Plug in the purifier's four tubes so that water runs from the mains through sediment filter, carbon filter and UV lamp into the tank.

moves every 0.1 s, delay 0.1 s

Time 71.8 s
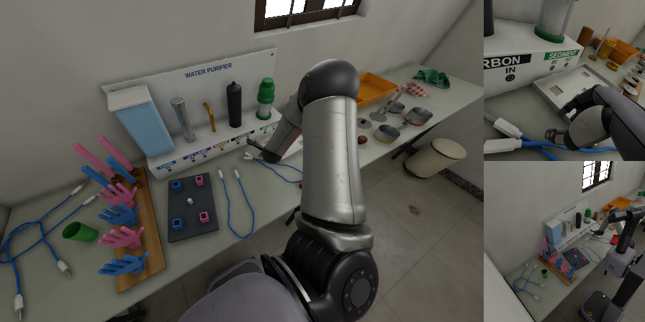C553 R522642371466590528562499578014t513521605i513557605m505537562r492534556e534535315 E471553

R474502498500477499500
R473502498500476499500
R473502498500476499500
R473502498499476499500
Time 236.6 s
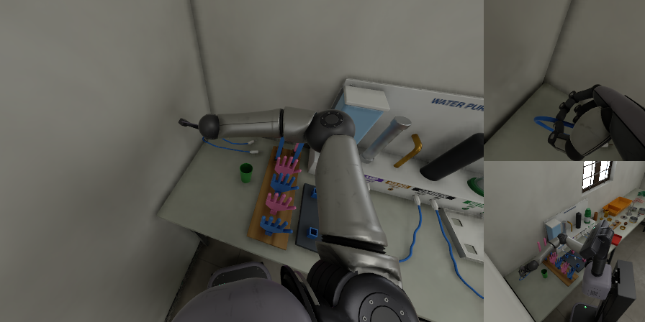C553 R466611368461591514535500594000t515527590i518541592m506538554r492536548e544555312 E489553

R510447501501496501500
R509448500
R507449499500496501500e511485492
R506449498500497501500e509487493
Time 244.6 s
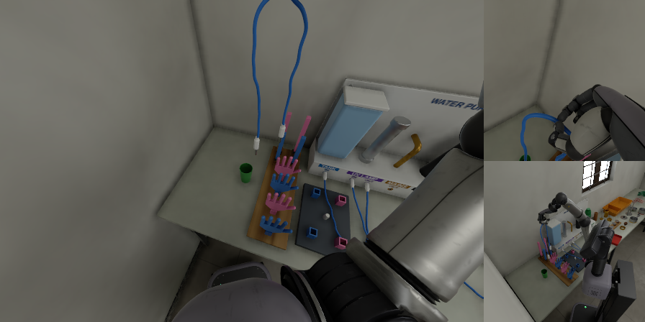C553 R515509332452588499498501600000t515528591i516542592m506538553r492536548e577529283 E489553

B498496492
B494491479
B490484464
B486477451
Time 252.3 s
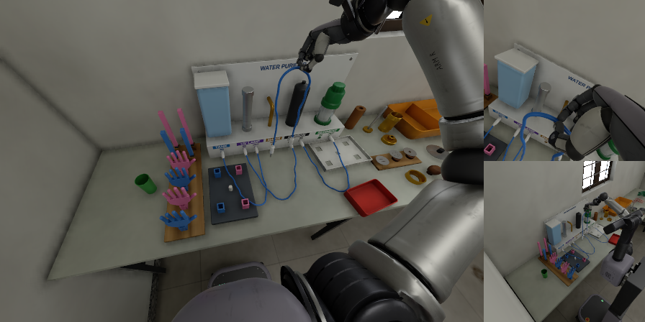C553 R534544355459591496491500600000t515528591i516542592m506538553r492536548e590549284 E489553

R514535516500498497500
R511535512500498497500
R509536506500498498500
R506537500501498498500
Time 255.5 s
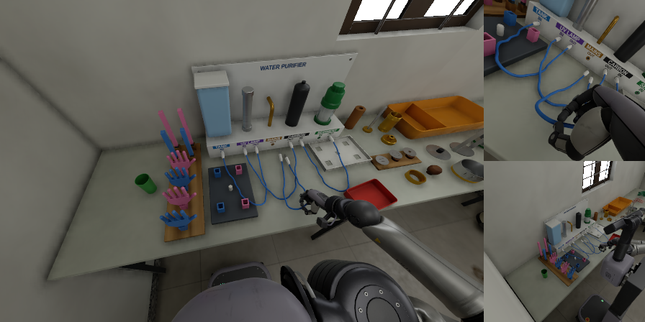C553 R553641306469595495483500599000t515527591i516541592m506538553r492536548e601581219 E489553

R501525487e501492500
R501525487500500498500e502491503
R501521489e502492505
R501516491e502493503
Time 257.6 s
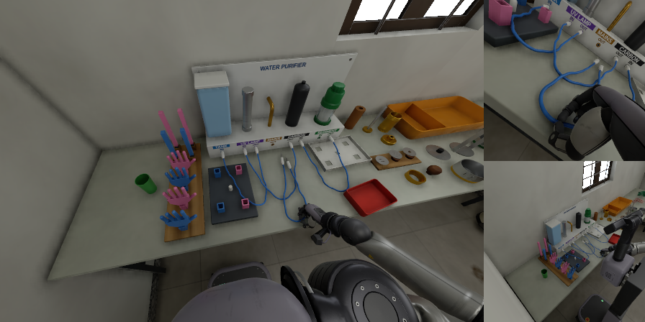C553 R554654299471596495483500599000t515527591i516541592m506538553r492536548e601578220 E489553

Rt500495499i499513499m500499507r500499504
Rt499493500i498516500m500499508r500499505
Rr500499505
Rr500499504
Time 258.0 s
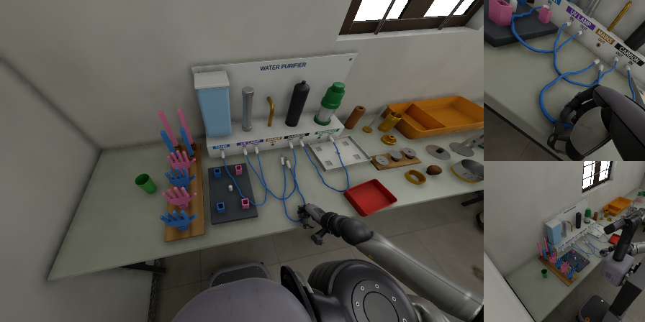C553 R554654299471596495483500599007t514524590i515552591m506536559r492535551e601578220 E489553

Rt500499500
hold
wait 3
Re502496501
R499498501
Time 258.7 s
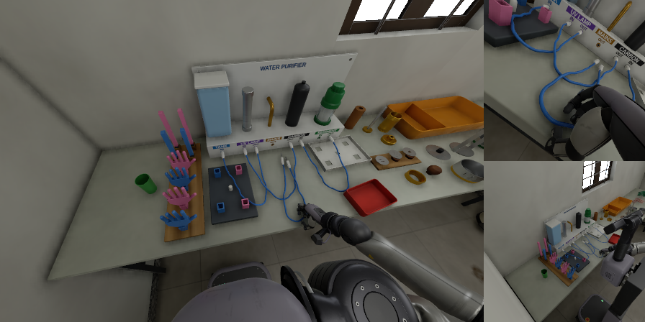C553 R554654299471596495483500599014t514521590i514558592m506536562r492534555e601578220 E489553

R499494504e503492507
R498488508e504490507
R496482513
R495477516
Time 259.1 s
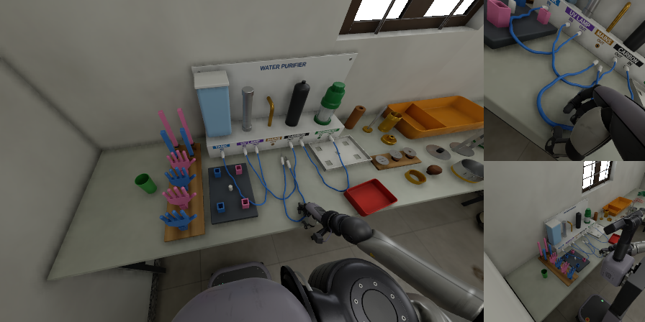C553 R554652300471596495483500599014t514521590i514558592m506536562r492534555e602576222 E489553

R495474518
R495476517
R496481513
R497487509
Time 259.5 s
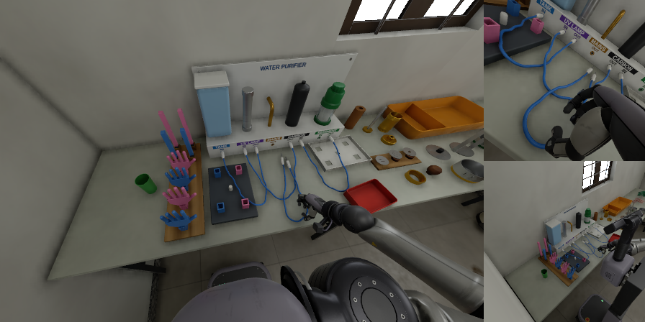C553 R553645305471596495483500599014t514521590i514558592m506536562r492534555e603574225 E489553

hold
hold
hold
hold
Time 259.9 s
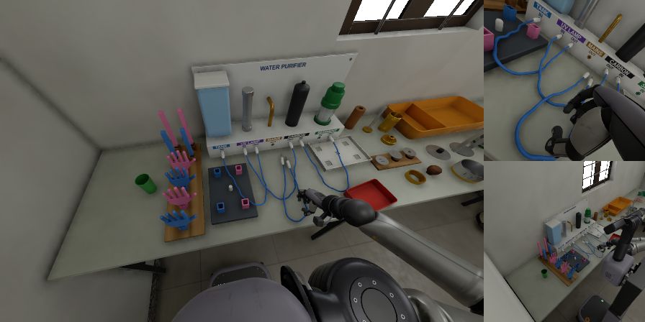C553 R552642307471596495483500599014t514521590i514558592m506536562r492534555e604574226 E489553

Rt500499501i500501502
Rt501495507i499507508
Rt500484513i498519513
Rt501474512i499525510
Rt500474506i500521504
Rt498483500i501513499
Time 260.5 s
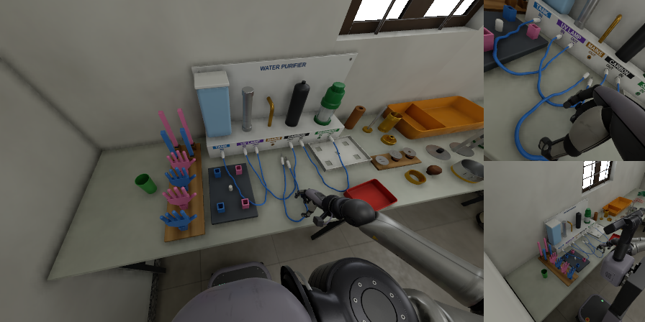C553 R552642307471596495483500599044t515502604i512581605m506536562r492534555e603574226 E489553

Rt498492499
hold
hold
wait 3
R499498504500502500500t500506501i500487502
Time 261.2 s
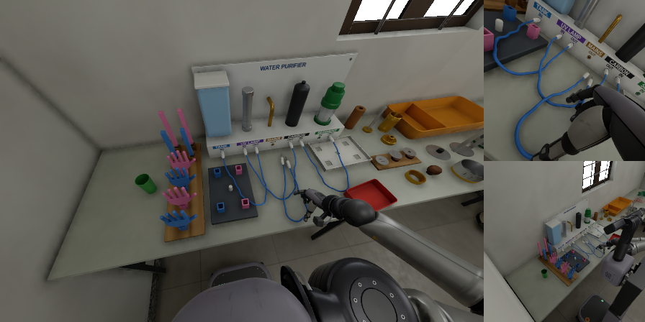C553 R552642307471596495483500599061t513489603i513589603m506536562r492534555e603574226 E489553

R499496508500505500500t500512501i500482502
R498492516500510501500t500513501i500483501
R497488523500515502500t500513500i500488500
R496484532500522502500t500512500i500488500
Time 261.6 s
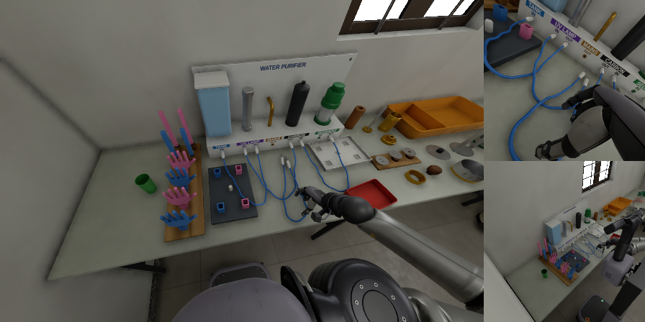C553 R552640311470595497490500599040t513501605i513572605m506536562r492534555e604575227 E489553

R495482538501529503500t500513500i500488500
R495483540502534503500t500512500i500495500
R496485539502536503500t500510500i500495500
R496489535503537503500t500499500
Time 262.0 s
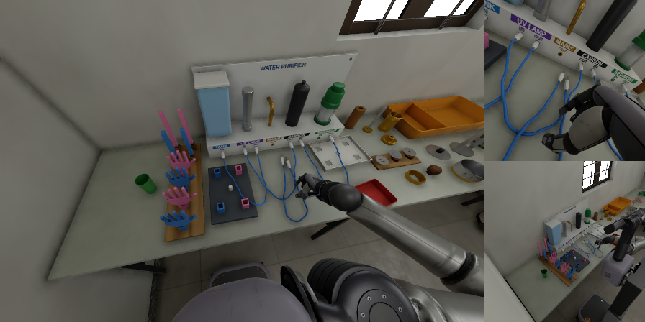C553 R551635323468594507522500598020t513515605i513561605m506536562r492534555e605580236 E489553

R496492531503538503500t500504499i501489498m500500499r500500499
R495495527504538503500t500501500i500499500m500500501r500501500
R495497524504538502500t500508499i500495499m499500500r500500499
R495500522504538502500t500502500i499504501m500500501r500500501
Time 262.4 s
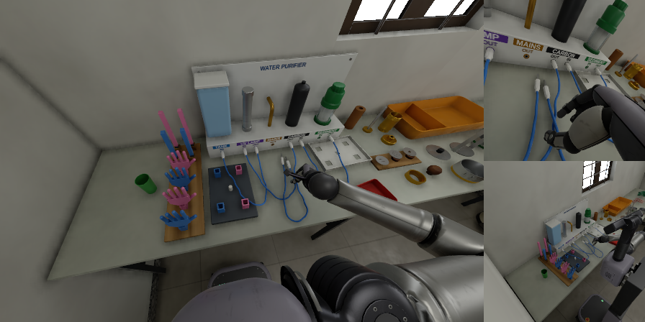C553 R550632334471593524561498580014t513519604i513555605m506536562r492534555e605578254 E489553

R495501521504538502500t500504499i500498499r499500500
R495502520503538503500t500499500i500503500r500500501
R495502520503538503500i500502500
R494505522503537502500
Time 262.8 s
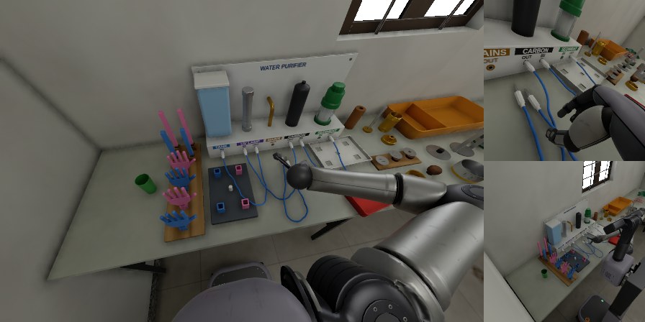C553 R549633341482591537589498546011t513522604i513555605m506536562r491534555e598569277 E489553

R494507525503535502500
R493514529503529501500
R494518531502522501500
R495519527501513501500
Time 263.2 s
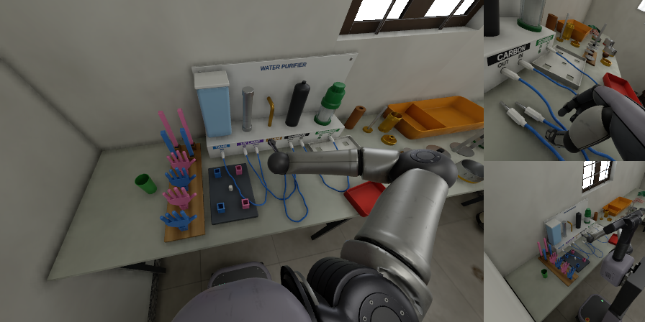C553 R548636350496590544600499510013t513521604i513557605m506536562r492534556e586565294 E489553

R497515520
R498509511
R499503504501500500500
hold
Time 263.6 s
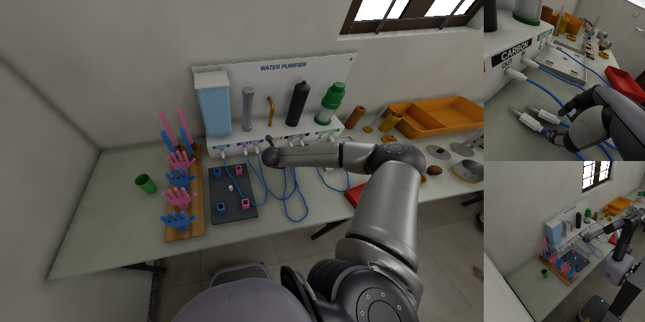C553 R547641357499589545600500501013t513521604i513557605m506536563r492534556e578567301 E489553

hold
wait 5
R498503502
R497507505500501500500
R496513510500502500500
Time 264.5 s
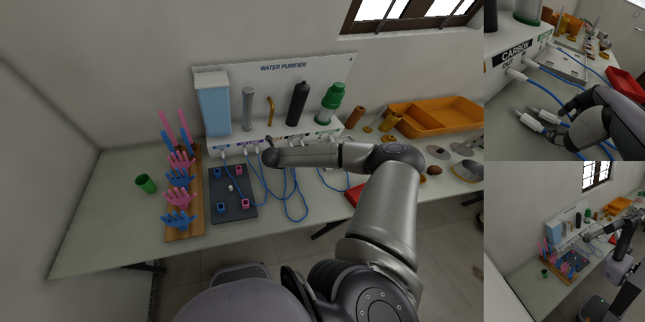C553 R547641357499589546600500502013t513521604i513557605m506536563r492534556e578567301 E489553

R495517514
R496519513
R498518511500501500500e490512507
R499515508e493510505
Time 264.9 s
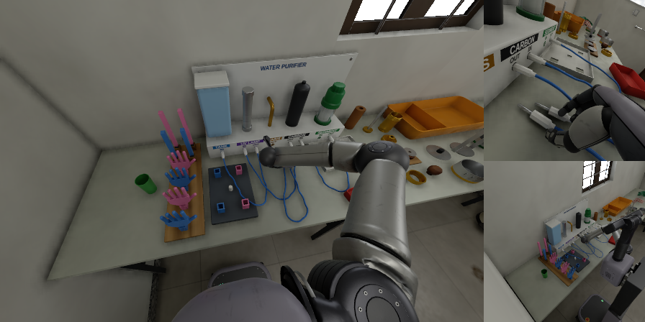C553 R546647361500589545600500500013t513521604i513557605m506536563r492534556e573570304 E489553

R499512506e494509503
R499507503
hold
hold
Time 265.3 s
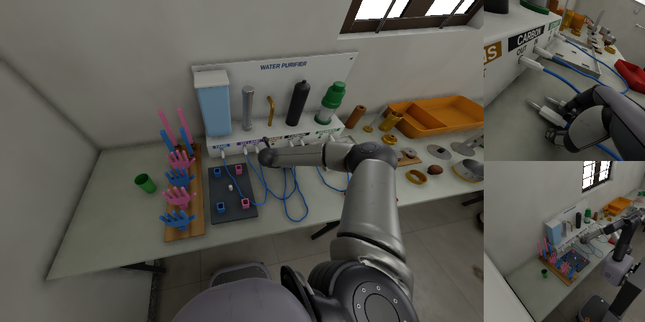C553 R546650364500589545600500499013t513521604i513557605m506536563r492534556e571572306 E489553

Rt500500501
hold
Rt499500501i499501501
Ri499501500
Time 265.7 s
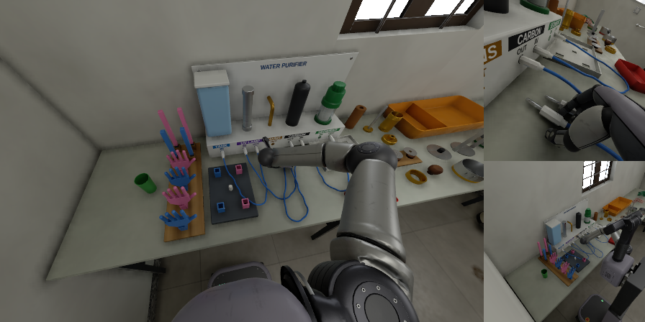C553 R546650364500589545600500499013t513521604i513557605m506536563r492534556e571572306 E489553

Rt499499500
hold
R500501500t499506500i500495500
R501501500t499505500i500496500
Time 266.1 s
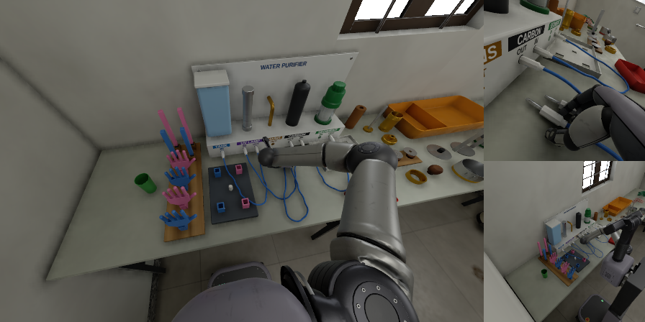C553 R546650364500589545600500499013t513521605i512558605m506536563r492534556e571572306 E489553

Rt500506500i501496500
R502501500t500507499i501495500
R502499499t499507499
R501495498t499507499i500496500
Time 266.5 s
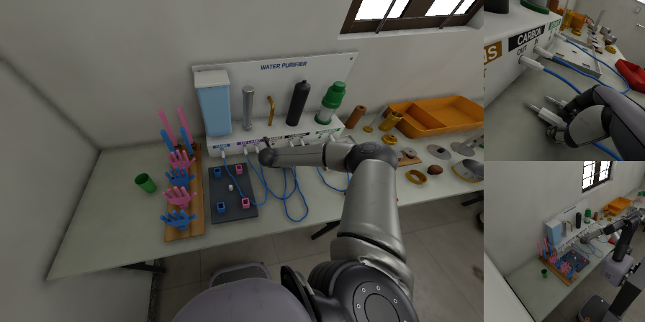C553 R546650364500589545600500500008t514525605i513554605m506536563r492534556e571572306 E489553

R499488497499499500500t499502499i500498499
R494480498498494500500t500509497i501490497m500500498r500500498
R489477500497489499500t501513495i502485494m500500497
R485481506496485499500t501509497i501491497r500500497
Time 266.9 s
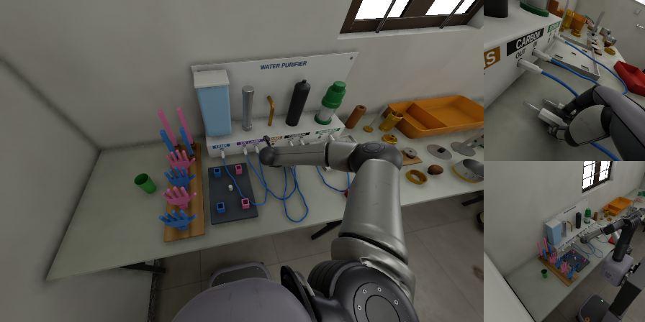C554 R546647363499590545600500501004t513528605i513552605m506536562r492534555e572570305 E489553

R485487512495485499500m500500497
R487493516496489500500m500500497r500500498
R491497515r500500498
R495498509m500500497r500500498
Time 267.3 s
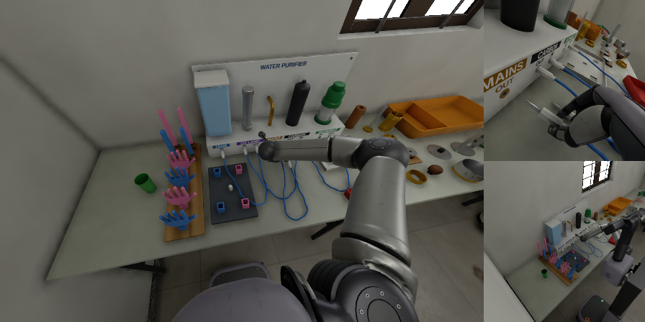C553 R541643366493592539599500517003t513528604i513551605m506537558r492534553e572567305 E489553

R498499504
Rm500500497r500500498
hold
hold
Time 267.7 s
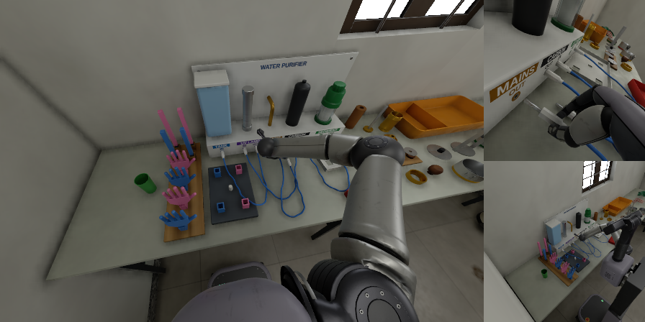C553 R540642369492592539598500519003t513528604i513551605m506537555r492534550e571567306 E489553

R498499503496501499500m500501498r500501498
R497499506493503498500
R496499508493503498500
R497499507
R497499506t501509497r500501499
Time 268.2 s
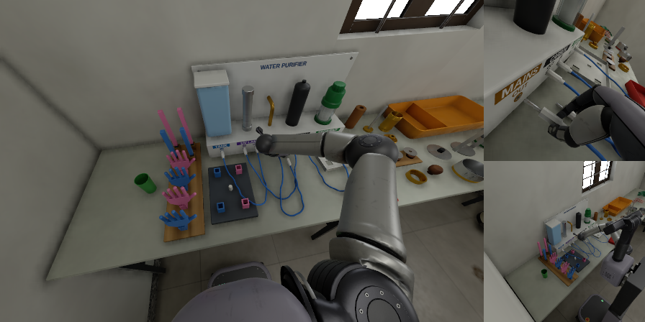C553 R540643370495594533599500516004t513528604i513551605m506538553r492535548e568567307 E489553

R499499505
R498499505
R498498505
hold
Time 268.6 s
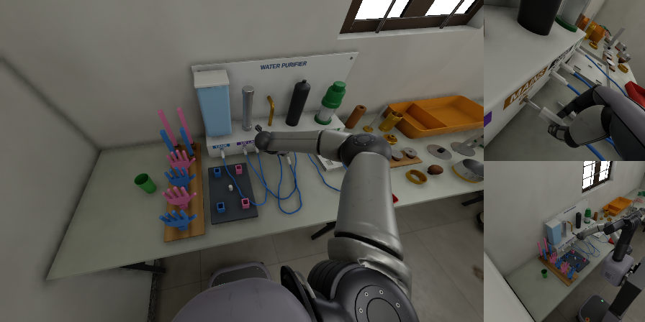C553 R539643372495595532599500516003t513528604i513551605m506538553r492536547e566567308 E489553

hold
hold
hold
hold
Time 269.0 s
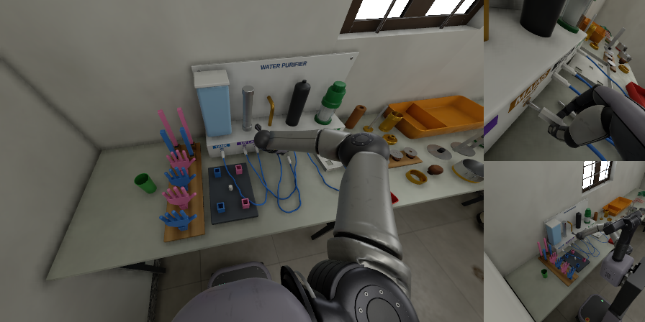C553 R539642373495595532599500516003t513528604i513551605m506538553r492536547e565567308 E489553

R499499502t501508498i501492498
R498500505t501507498i501493498
R498502505503499501500
R498505504505499501500t502507498i501494498m500500501
R499508504508498501500r500500501
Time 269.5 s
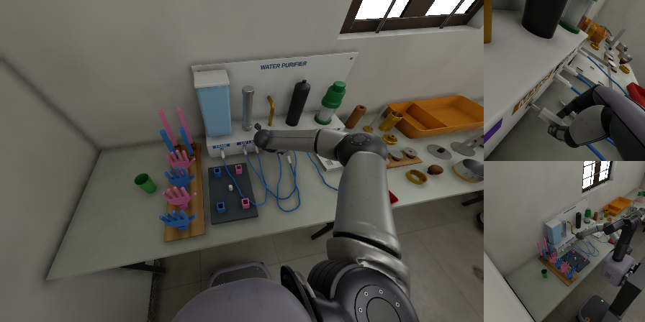C553 R539643375495594533599500516004t513528604i513551605m506538553r492536547e564568309 E489553

R499510504510498502500i501492498
R498511505510498502500t503509498i502491497
R498511504509498502500t503510497i502490497m500500499r500500499
Rt501507498i501494498
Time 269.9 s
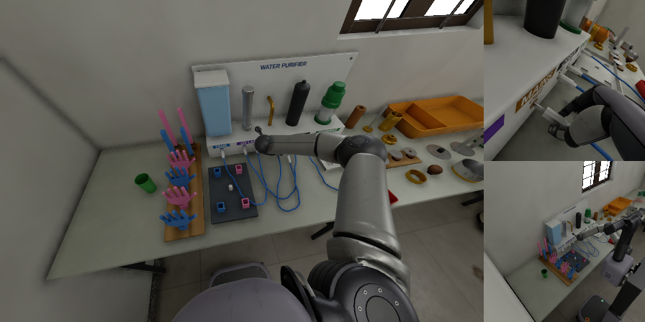C553 R539646376492591542598500518001t514529604i513549605m506538553r492536548e565569309 E489553

Rt499502499i499500500
R500497498t499501500m500500501r500500501
R500496498
R500496498
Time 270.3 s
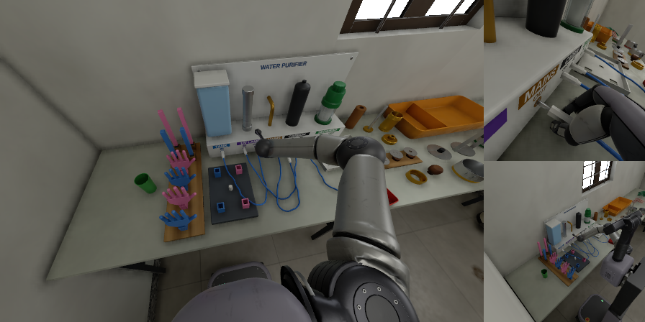C553 R538647377491588546598500519000t514533603i514545604m506538553r492536547e565570308 E489553

Ri500499500m499500501
hold
hold
Rt500509497i501492497m500500501r500499501
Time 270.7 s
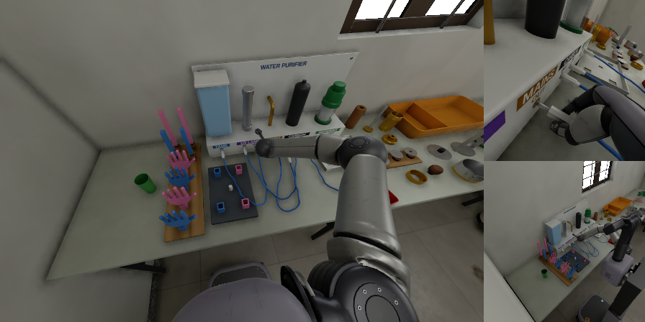C553 R539647377491588546598500519000t513533603i514546604m505537554r492536548e566570308 E489553

R499498499t502517493i503484493
R498498502t502521490i504481490m501500500
R497498505i504481490m500500499r500501499
R497498508501500500500t503521489i504480489
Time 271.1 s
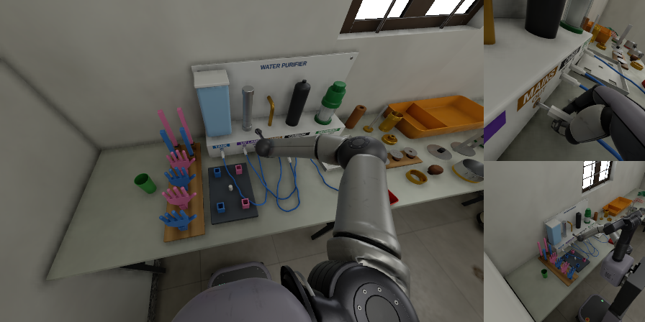C553 R538647377491589545598500519000t513536602i514544603m506537555r492535548e566570308 E489553

R496498510t504525485i505476485m500500499
R496498512t506530481i507472480m500500499
R496497513t507533477i507469476
R496498512t509536473i509466472
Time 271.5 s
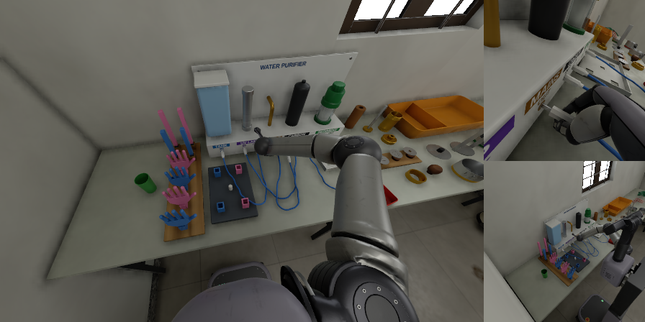C553 R538647380491588546598500519000t511537602i514543603m506538553r492536547e564571310 E489553

R497497511t510538468i509464467
R496497512
R496497514
R495497516
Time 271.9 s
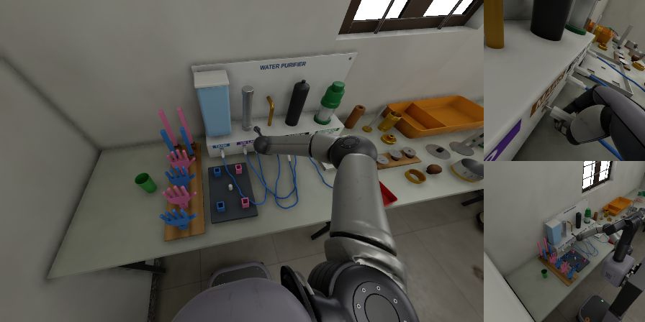C553 R537647382491589546598500519000t509538601i515542602m505539552r492536547e562571311 E489553

R495497517
R495497518
R496497515
R497497512i509465468m500499501
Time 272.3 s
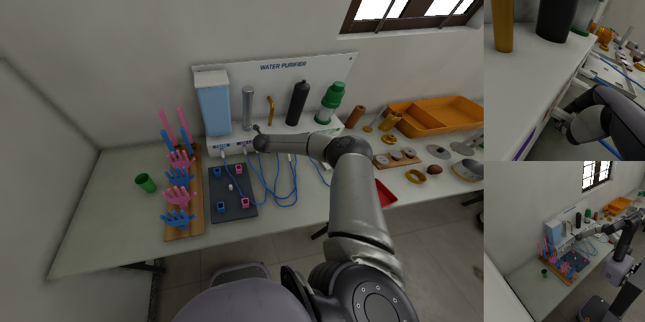C553 R537647384492589546598500519000t509538601i515542602m505539552r492536547e560572311 E489553

R497497514
hold
R497497513
R498497509
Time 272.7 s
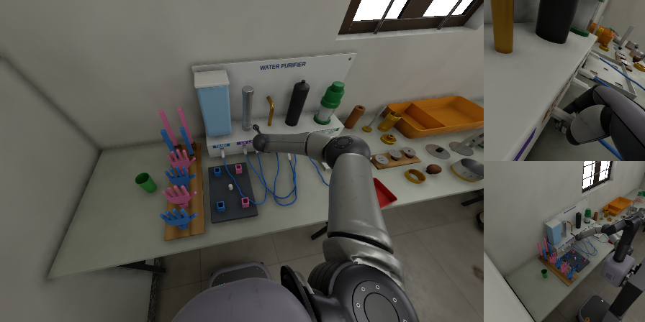C553 R537647385492589546598500518000t509538601i515542602m505539551r492536547e559572313 E489553

R499497504502499500500
R500497499503499500500
R501497495
R501497495
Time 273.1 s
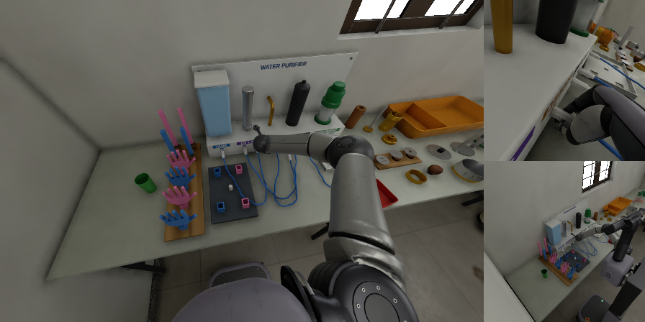C553 R537647383491588547598500519000t509538601i515542602m505539552r492536547e561571310 E489553

hold
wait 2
R500497497t511537471
R500498498t508528482i506473481m500498503r500499502
R500498499t505504497i501495497m500497505r500498505
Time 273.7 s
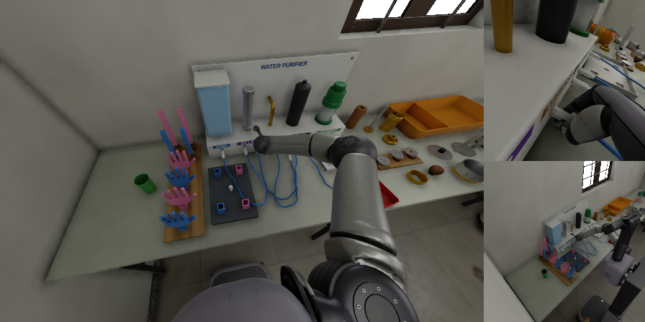C554 R537647382491588547598499519000t509538601i515542602m505539552r492536547e562571309 E489553

Rt503485503i498513503m500499507r500498506
R500494496t503483503i498516503m500499510e507501498
R501488492t503482503i498517502m500500509r500499507
R504480486t501491502i499509501r499500508
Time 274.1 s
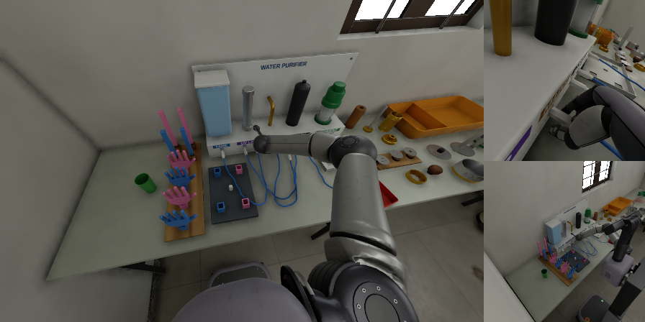C553 R537646382491588548598499519008t512525604i513554605m506536560r492534551e562571310 E489553

R507472479501501501500t500498500i500502500m500500501
R516475469499505500500i500498500r500501501
R526483461498509500500r500500498
R532494459496511499500
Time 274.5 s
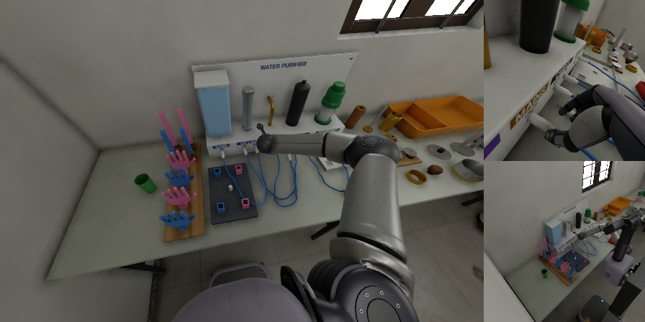C553 R541638375492587548599500516015t513520604i513559605m506536563r491534557e569567307 E489553

R534500461496511499500
R527502469496510499500
R519501478
R510501487499504500500
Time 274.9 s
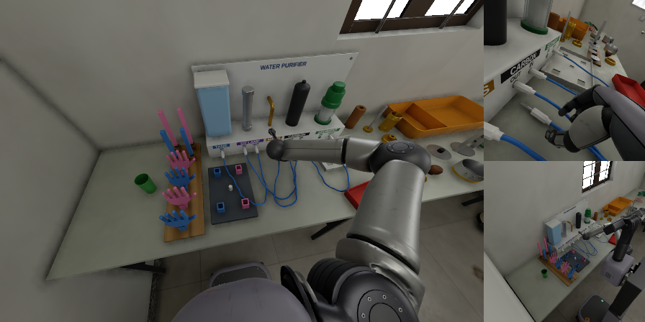C553 R551638363498589545600500504014t513521604i513558605m506536562r491533556e578565300 E489553

R504500493499502500500
hold
hold
R499499500
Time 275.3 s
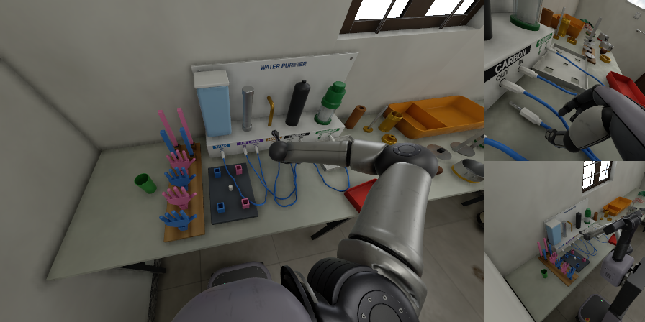C553 R553638360499590544600500502014t513521604i513558605m506536562r491533556e581565299 E489553

hold
R499502502
R498506505
R496512511
R494518516500501500500
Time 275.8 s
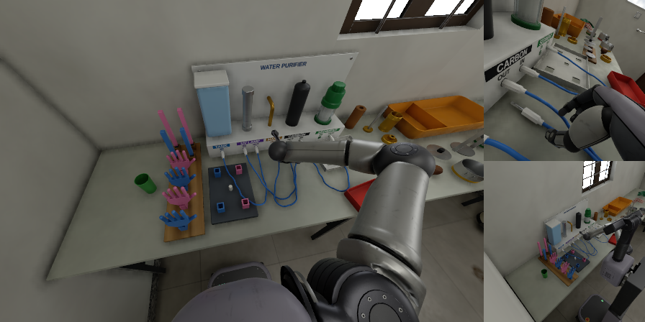C553 R553640362499590544600500502014t513521604i513558605m506536562r491533556e580566299 E489553

R497519517
R504516514
R509512510
R511511507
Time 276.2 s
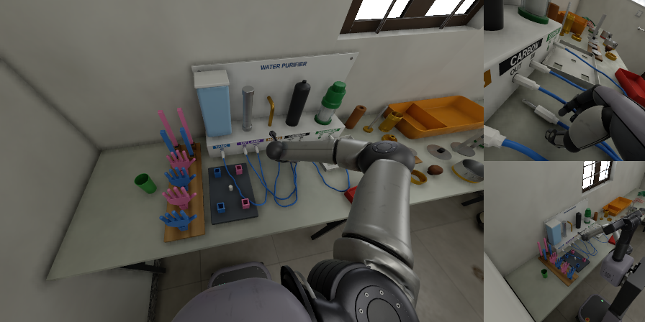C554 R553646367500590544600500501014t513521604i513558605m506536562r491533556e575568303 E489553

R508511507
R504512507
R501511505
hold
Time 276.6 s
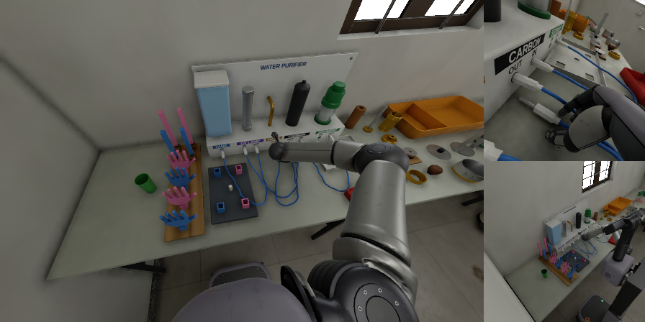C553 R556650369500590544600500501014t513521604i512558605m506536562r491533556e574570304 E489553

R500503501
hold
hold
R502500500
R504499501
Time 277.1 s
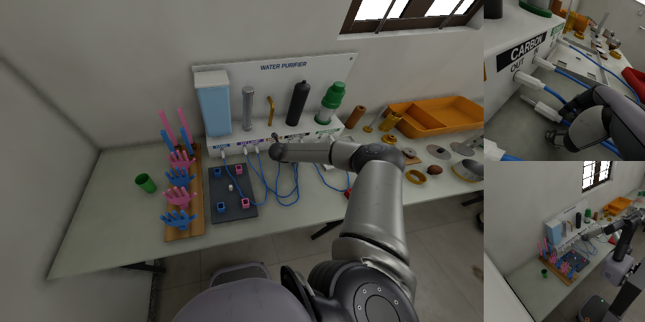C553 R556651370500590544600500501014t513520604i512558605m506536562r491533556e574571304 E489553

R505499504t500501501
R503499506500499500500
R501500508i501500500
R500502508i501500500
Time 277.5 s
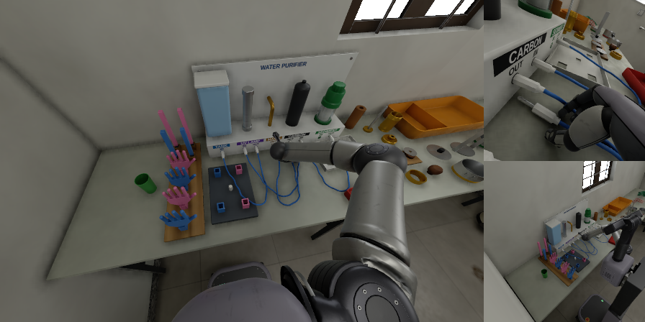C553 R557650371500590544600500501014t513521605i512558605m506536562r491533556e574571304 E489553

R499502507500499500500t500500499
hold
hold
hold
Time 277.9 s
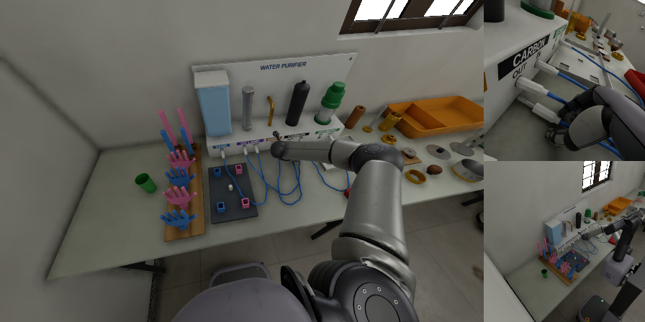C553 R557651373499590544600500502014t513521604i512559605m506536562r491533556e573571305 E489553

Ri501498500
hold
R499500504500498500500t500505499i501493499m500500499r500500499
R500499506500496500500t501513497i502486497m500500498r500500498
R500498508t501519495i503480494m500500497r500500497
R500498509501497500500t500496501i500503500m499500501r500500501
